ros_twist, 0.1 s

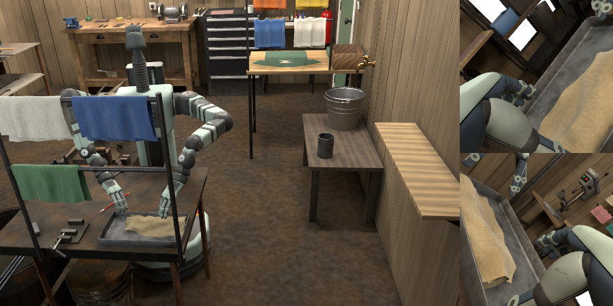R 584 -64 802, 30 24 -92, 82 43 38, 81, tips 13 -9 104, 18 88 105, 3 87 105, -10 87 102. L 635 118 808, 2 -20 -98, -89 44 -11, 81, tips 13 8 104, 18 -84 106, 4 -88 105, -10 -88 102. Base. Camera 1912 309 1724, -88 4 -47, 7 100 -4

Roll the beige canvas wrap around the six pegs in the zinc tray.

right_twist: {linear: {x: 0.039, y: 0.084, z: -0.002}, angular: {x: -0.01, y: 0.28, z: -0.22}}
right_gripper: {position: 0.081}
right_thumb: {thumb_x: -0.001, thumb_y: 0.013, thumb_z: 0.007}
right_index: {index_x: 0.000, index_y: -0.013, index_z: 0.007}
right_middle: {middle_x: 0.000, middle_y: 0.000, middle_z: 0.000}
right_ring: {ring_x: 0.000, ring_y: 0.000, ring_z: 0.000}
left_twist: {linear: {x: 0.009, y: -0.032, z: -0.021}, angular: {x: -0.06, y: 0.00, z: 0.01}}
left_gripper: {position: 0.079}
left_thumb: {thumb_x: 0.000, thumb_y: 0.000, thumb_z: 0.000}
left_index: {index_x: -0.002, index_y: 0.014, index_z: -0.001}
left_middle: {middle_x: 0.000, middle_y: 0.000, middle_z: 0.000}
left_ring: {ring_x: 0.000, ring_y: 0.014, ring_z: 0.000}
cmd_vel: {linear: {x: 0.000, y: 0.000}, angular: {z: 0.00}}
